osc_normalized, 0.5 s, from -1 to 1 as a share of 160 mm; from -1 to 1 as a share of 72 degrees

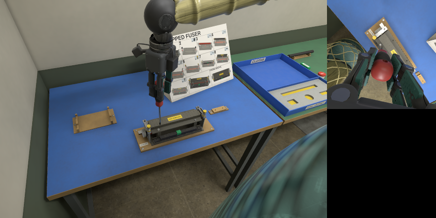R 576 -224 261, 0 0 -100, 32 -95 0, 31. Base. Camera 174 101 671, 55 -47 -69, -63 -78 3

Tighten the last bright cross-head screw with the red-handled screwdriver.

[-0.016, 0.039, -0.083, 0.000, 0.000, 0.000, 0.61, 0.000, 0.000, 0.000]
